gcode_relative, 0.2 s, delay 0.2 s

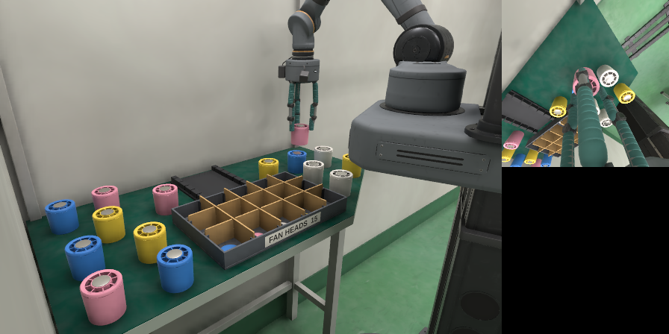R 407 -221 131, 0 0 -100, -36 -93 0, 56. Base. Camera 10 747 389, 48 -80 -36, -86 -51 -1

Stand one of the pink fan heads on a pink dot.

G91 G1 X-10.7 Y44.3 Z0.0 A0.0 B0.0 C0.0 S50.1
